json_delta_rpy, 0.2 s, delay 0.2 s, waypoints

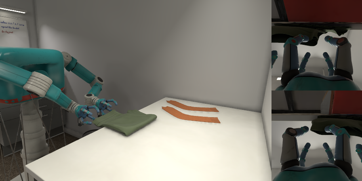R 497 -5 832, 97 -21 -13, 24 68 70, 59, tips 0 -37 123, 37 0 123, 0 36 123, -36 0 123. L 530 150 835, 97 -23 -12, 8 70 -71, 60, tips 0 36 123, 36 0 123, 0 -37 123, -36 0 123. Base. Camera 1025 -749 1177, -35 91 -21, 93 36 2

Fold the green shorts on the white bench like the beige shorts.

{"right": {"position": {"x": -31.5, "y": 7.2, "z": 14.9}, "rotation": {"roll": 0.2, "pitch": 0.5, "yaw": -0.2}, "grip": 0.48, "thumb": {"thumb_x": 0.0, "thumb_y": -0.2, "thumb_z": 0.0}, "index": {"index_x": 0.1, "index_y": 0.0, "index_z": 0.1}, "middle": {"middle_x": 0.0, "middle_y": 0.6, "middle_z": 0.1}, "ring": {"ring_x": -0.6, "ring_y": 0.0, "ring_z": 0.1}}, "left": {"position": {"x": -30.9, "y": 8.1, "z": 14.5}, "rotation": {"roll": 0.3, "pitch": 0.8, "yaw": 0.0}, "grip": 0.48, "thumb": {"thumb_x": 0.0, "thumb_y": 0.1, "thumb_z": 0.0}, "index": {"index_x": 0.2, "index_y": 0.0, "index_z": -0.1}, "middle": {"middle_x": 0.0, "middle_y": -0.4, "middle_z": -0.1}, "ring": {"ring_x": -0.3, "ring_y": 0.0, "ring_z": -0.1}}, "base": {"forward": -0.2, "left": 0.0, "turn_left": 0.1}}
